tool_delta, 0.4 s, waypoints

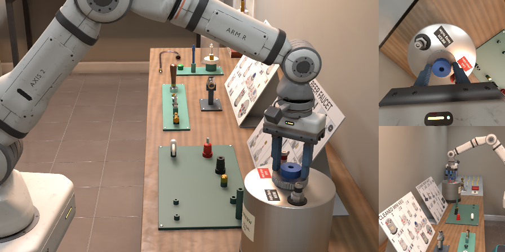R 207 530 995, 1 100 0, -84 1 54, 50. Camera 1556, 0 40 91, 100 -1 0

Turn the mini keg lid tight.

R500499500500500501485
